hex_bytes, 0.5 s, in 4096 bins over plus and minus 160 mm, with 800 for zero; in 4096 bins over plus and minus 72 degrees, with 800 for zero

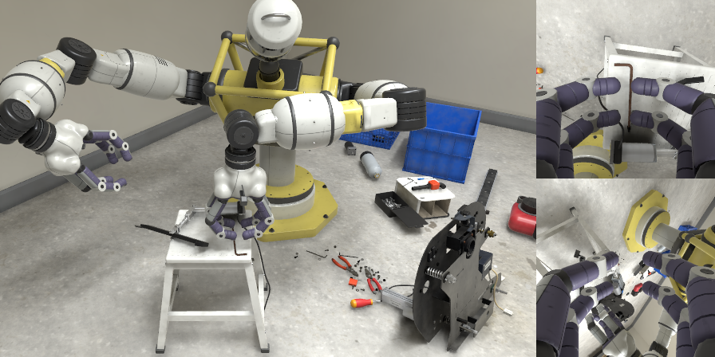R -447 655 1209, 50 68 54, 8 -66 75, 39, tips 29 -23 235, 29 41 234, -29 43 234, -29 -36 235. L -74 806 1110, -4 100 1, -99 -3 -14, 15, tips 30 20 211, 29 -20 211, -29 -20 211, -29 20 210. Camera 1221, 1 49 87, 100 -2 0

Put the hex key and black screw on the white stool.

801801800800800800CEC8008008008008008008008008008008008008584E7476800800800ED0800800800800800800800800800800800800
